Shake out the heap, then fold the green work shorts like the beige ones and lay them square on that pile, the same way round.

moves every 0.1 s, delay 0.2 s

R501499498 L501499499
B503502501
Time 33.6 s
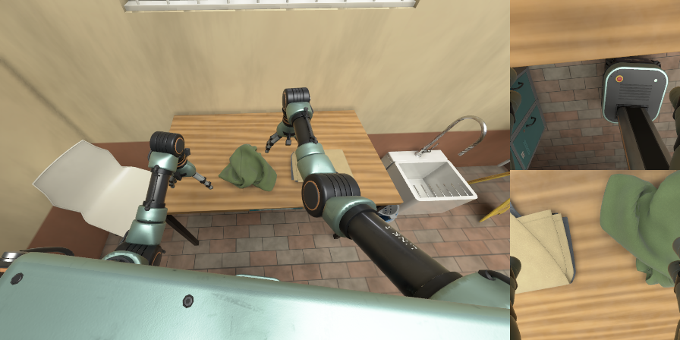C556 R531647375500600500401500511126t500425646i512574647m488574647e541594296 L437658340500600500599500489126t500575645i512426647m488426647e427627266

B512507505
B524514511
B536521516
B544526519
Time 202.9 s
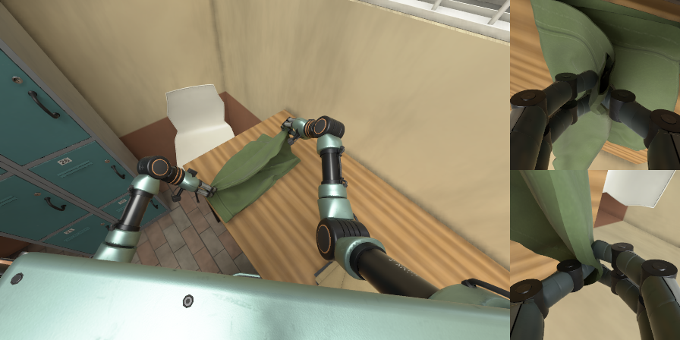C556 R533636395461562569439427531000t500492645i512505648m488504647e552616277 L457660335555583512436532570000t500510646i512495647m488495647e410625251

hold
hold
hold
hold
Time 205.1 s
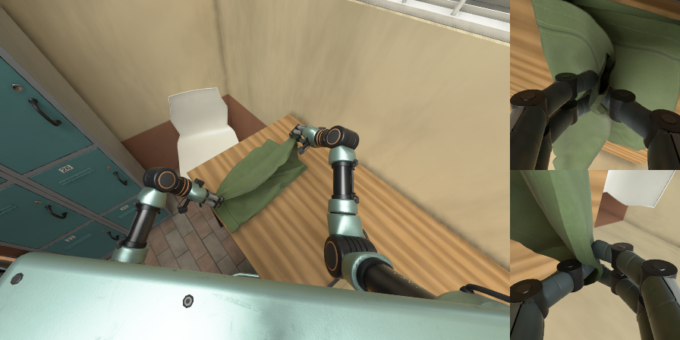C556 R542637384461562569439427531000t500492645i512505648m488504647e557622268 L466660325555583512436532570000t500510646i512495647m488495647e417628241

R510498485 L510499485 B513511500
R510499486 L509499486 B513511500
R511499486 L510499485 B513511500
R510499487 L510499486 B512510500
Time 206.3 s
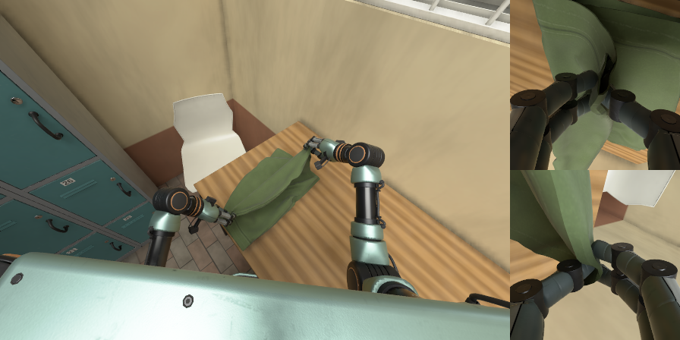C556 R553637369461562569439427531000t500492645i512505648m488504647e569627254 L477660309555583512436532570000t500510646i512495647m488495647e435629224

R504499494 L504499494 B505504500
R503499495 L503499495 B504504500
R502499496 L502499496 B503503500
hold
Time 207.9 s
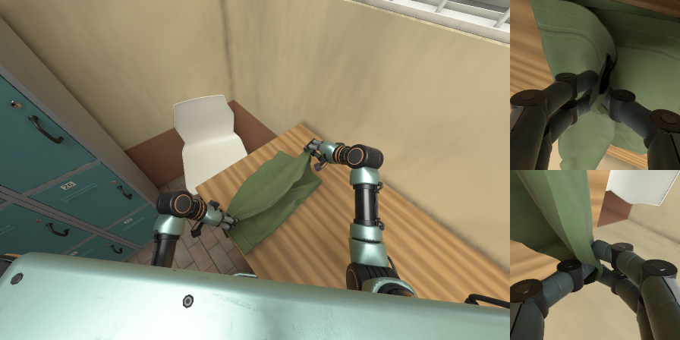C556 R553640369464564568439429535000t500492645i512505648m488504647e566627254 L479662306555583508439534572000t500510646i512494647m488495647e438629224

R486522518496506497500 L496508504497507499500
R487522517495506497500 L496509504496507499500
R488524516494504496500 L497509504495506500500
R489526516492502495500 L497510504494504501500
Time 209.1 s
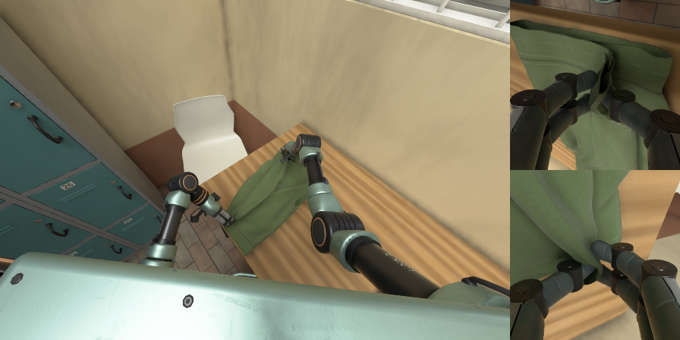C556 R538673389487586549434455561000t500493645i512504648m488504647e548612281 L475675311554581478453551572000t500510646i512494647m488495647e434631244

hold
hold
hold
Rt500523487m500482490 L500500499i500509496m500509496
Rt500515492i500488493m500490494 Lt500494497i500504497m500504497
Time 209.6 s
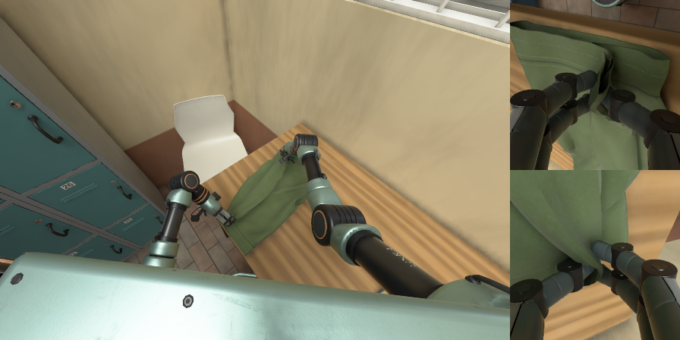C556 R538675390488587547434458562000t500493645i512504648m488504647e548610284 L475675311554581476453552571000t500510646i512494647m488495647e434631246

Rt500499497i500503497m500505498 Lt500504499i500493499m500493499
Rt500488500i500514499m500515500 Lt500511500i500487499m500486499
Rt500485500i500516499m500516500 Lt500512501i500486500m500485500
Rt500486502m500514501 Lt500510500
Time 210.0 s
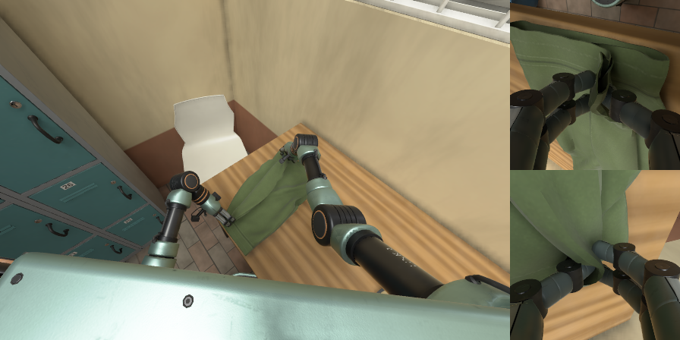C556 R538675390488587547434458562000t500492644i512506646m488506646e548610284 L475676311554581477453552571002t500511645i512492647m488492646e434631245

Rt500494501i500507501m500506501 Lt500504500i500495500m500495500
Rm500502500 Lt500501500m500499500
Rt500501500i500500501
Ri500499500
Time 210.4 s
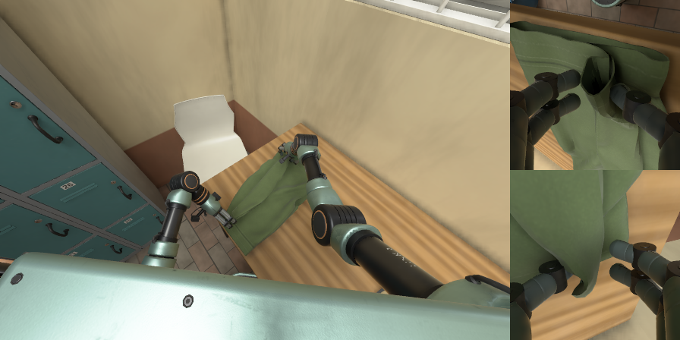C556 R538675390488587547434458562025t500479645i512521647m488520646e548610284 L475676311554581476453552571025t500522646i512480646m488480647e434631245

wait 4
R498498501501500500500 L498499502501500501500
R496498504502500501500 L496498505502500502500
R493498507503500502500 L493498508503500504500
R491498510504500503500 L492498511504500505500
R490497511505499504500 L491498512505499505500
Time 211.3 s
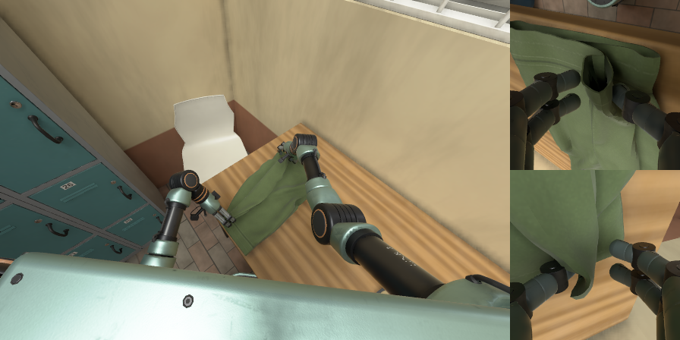C556 R537675392488586549434456561024t500479645i512520647m488520646e548609285 L474675313552582478452550572025t500522646i512480646m488480647e434631246

R490497510505499504500 L491498512505499505500
R491496510505500503500 L490498512505499506500
R490496510505500503500 L491497512505499506500
R490497510504499504500 L491497512505500506500
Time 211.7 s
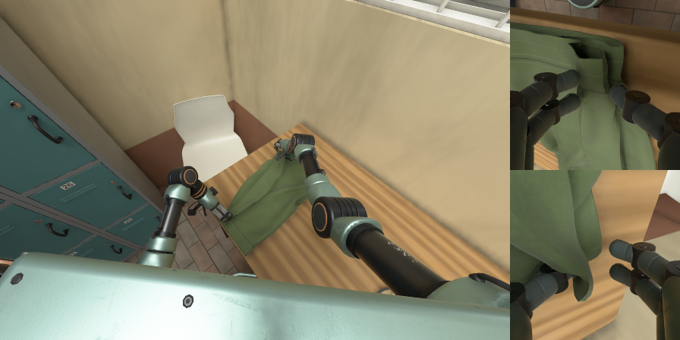C556 R533675396483583553436450558024t500479645i512520647m488520646e548606287 L470675317547587483448542575025t500522646i512480646m488480647e433631248

R490497510504499504500 L491498512505500505500
R493497508504500503500 L493498509504499504500
R494498505503500502500 L495498506503499503500
R497498501
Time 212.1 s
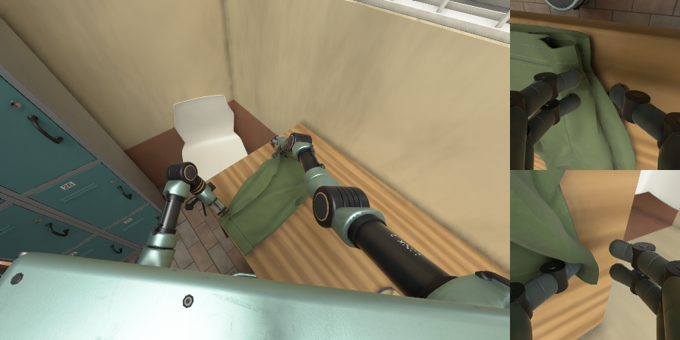C556 R528674402479578559438443554024t500479645i512520647m488520646e548601292 L466675324539592491444531577025t500522646i512480646m488480647e433631250

L499499500
hold
hold
hold
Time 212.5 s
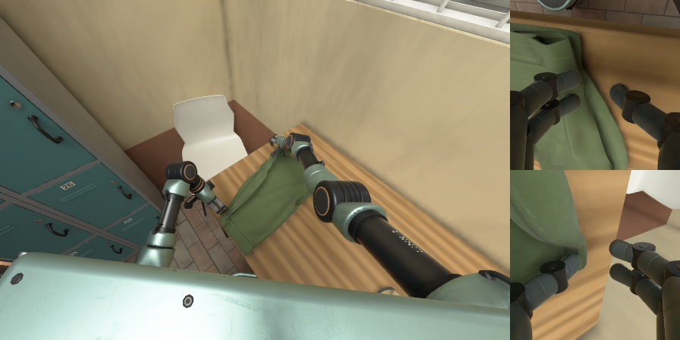C556 R527674403478577560439441553024t500479645i512520647m488520646e549598294 L465674325537593493443529577025t500522646i512480646m488480647e433631251

hold
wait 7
R500491497500501502500t500495500i500505500m500505500 L500494500499497500500t500505500i500495500m500495500
R500484496499504505500t500486500i500513500m500513500 L500488502497493500500t500513500i500487500m500486500
R501477493498506509500t500479500i500521500m500521500 L500481506496488500500t500521500i500479500m500478500
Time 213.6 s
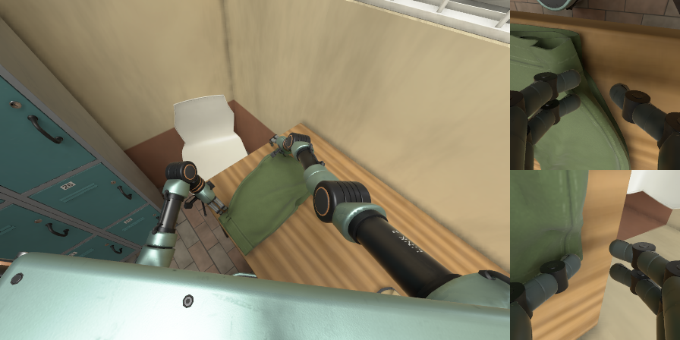C556 R527674403478577560439441553024t500479645i512520647m488520646e549599294 L464674325537593493443529577025t500522646i512480646m488480647e433631251

R503472490497508511500t500479500i500521500m500521500 L499476511495485499500t500521500i500479500m500479500
R506472487497509512500 L499475517495484499500
R507474486497509512500 L500476520495483499500
R507483489496506509500 L500483515494483500500m500497500
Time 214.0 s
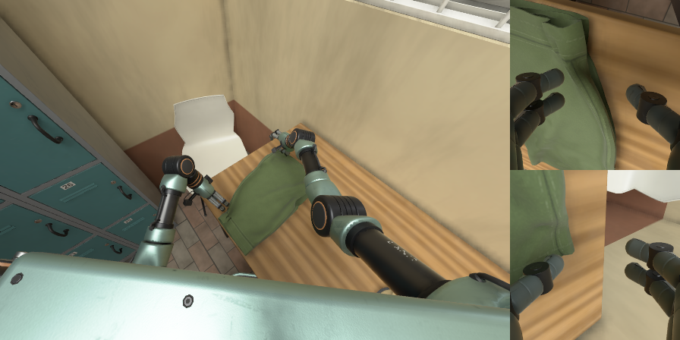C556 R528665401474576560450436559060t500461646i512537647m488538647e548607287 L464667328539592493432533566060t500539646i512462647m488462647e431630254

R506489492494505506500 L500488511493484500500
R504493494493504504500 L501493507493484500500
R504494495494504503500 L501495505493484500500
R505495494494503503500 L502496504493484500500
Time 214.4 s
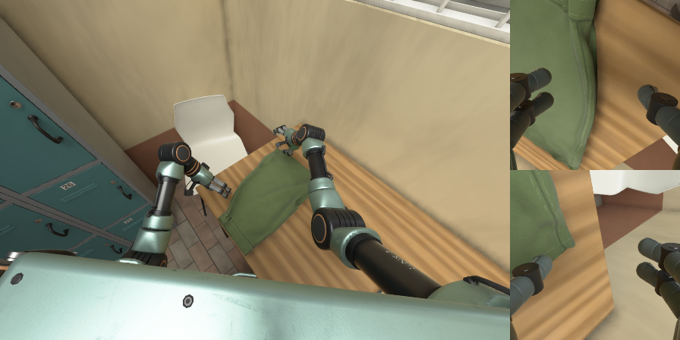C556 R530658396470576558466435568074t500454646i512545647m488545647e548611282 L464660335541591495419538544074t500546646i512455647m488455647e430628262

R505495493494503503500 L502495505493484500500
R505495493493503503500 L503495506493485500500
R506495493493503503500 L502495507492484500500
R506495492494503503500 L502495508493484499500
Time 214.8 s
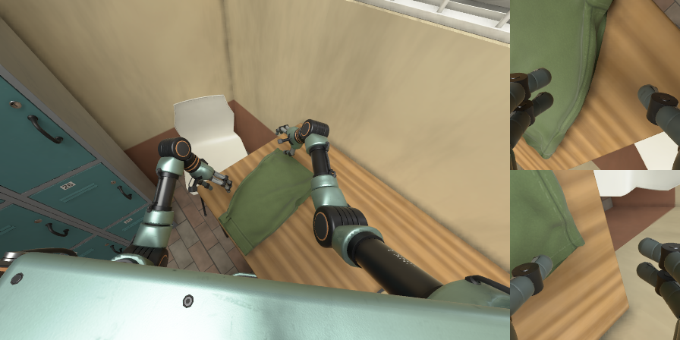C556 R532656394469579552472440575074t500454646i512545647m488545647e550611283 L465658338542591495411542519074t500547646i512455647m488455647e431628264

R507495491494504503500 L503495508493484500500
R507495490493504503500 L503495507493485500500
R508496489493503503500 L504495508493485500500
R508496489493503503500 L503495509493484500500
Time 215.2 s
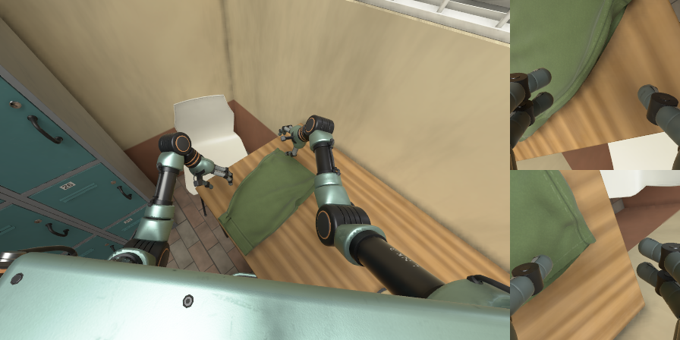C556 R534654391468583546479446582074t500454646i512545647m488545647e551610284 L466657341543590495410543493074t500547646i512455647m488455647e431627268

R509496489493503503500 L504495509493484500500
R509495489494503503500 L504495510493484500500
R509495488494503503500 L504495510493484500500
R509496487493503503500 L504495510493484500500
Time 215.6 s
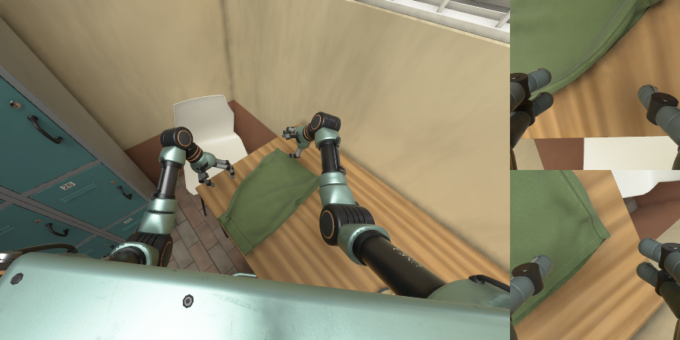C556 R537653386467586539486455588074t500454646i512545647m488545647e554610284 L467655345544589495415541468074t500547646i512455647m488455647e433625272

R510496487493504503500 L505495510493484500500
R511496488494504503500 L505495511493485500500
R511496487494503503500 L505496511493485500500
R511496486493503503500 L505496511493484500500
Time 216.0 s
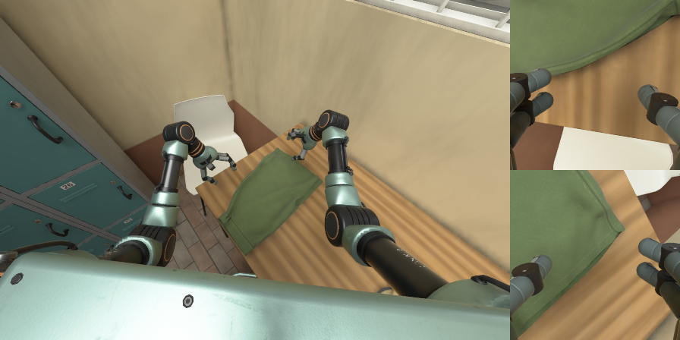C556 R541651381465588532492463592074t500454646i512545647m488545647e557611283 L469653350545589496425536444074t500547646i512455647m488455647e435624276

R511496486493503503500 L505495511493484500500
R512496485493503504500 L505494512493484500500
R512496485493503504500 L505495512493484500500
R512497485493503503500 L506495513493484500500
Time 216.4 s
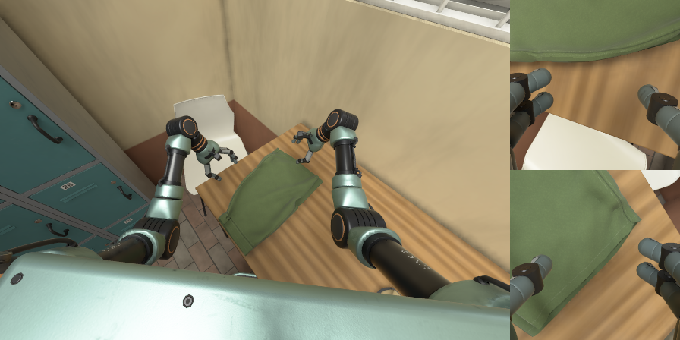C556 R546650376462589526498471596074t500454646i512545647m488545647e561612282 L471652355546589497440529425074t500547646i512455647m488455647e437622281

R512497485494504503500 L506496512493484500500
R512496485494504503500 L505495513493484500500
R513496484493503503500 L505495513493484500500
R512496485493503503500 L505495513493485500500
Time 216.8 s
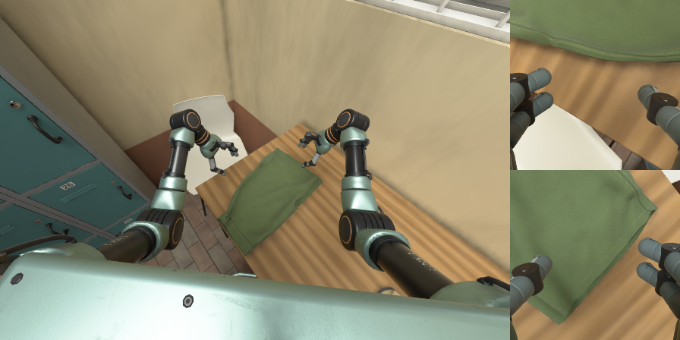C556 R550649370459589520503480598074t500454646i512545647m488545647e566613280 L473650361547588498457521412074t500547646i512455647m488455647e439619285

R512497485493503503500 L505496512493485500500
R510498487495503503500 L505496510495487500500
R507498490496502502500 L503497507496491500500
R503498494 L501498503498495500500
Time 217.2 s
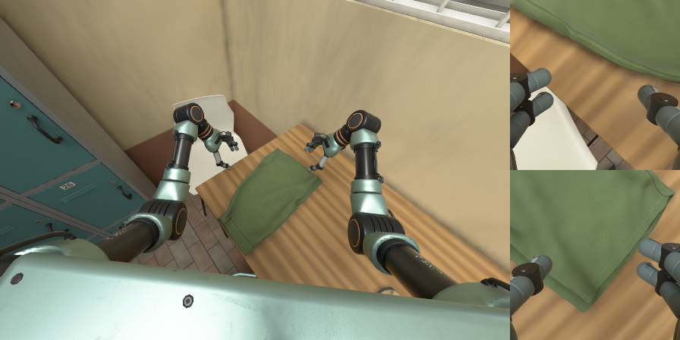C556 R556648363456589513510491599074t500454646i512545647m488545647e571614279 L476649367547588499482509402074t500547646i512455647m488455647e441616290

hold
hold
hold
hold
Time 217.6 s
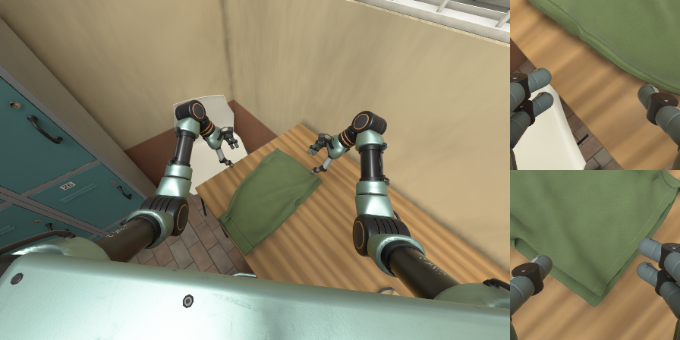C556 R558648361454588510512495599074t500454646i512545647m488545647e573614278 L477648369547588500491505401074t500547646i512455647m488455647e442615292

R500500500
L499499499
R499499500
hold
hold
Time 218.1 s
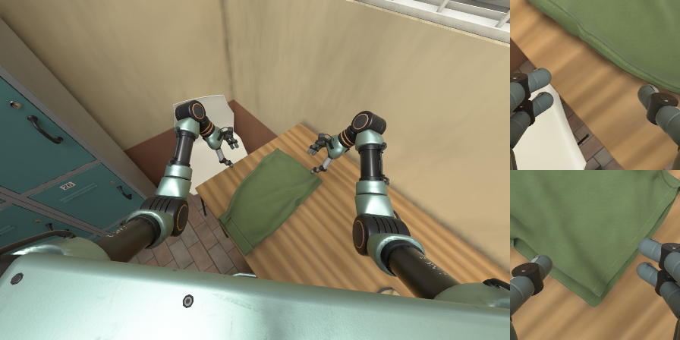C556 R558648361454588510512495599074t500454646i512545647m488545647e573614278 L476648369547588500491505401074t500547646i512455647m488455647e442615292

hold
B500502498
B499509491
B498519480
B498529469
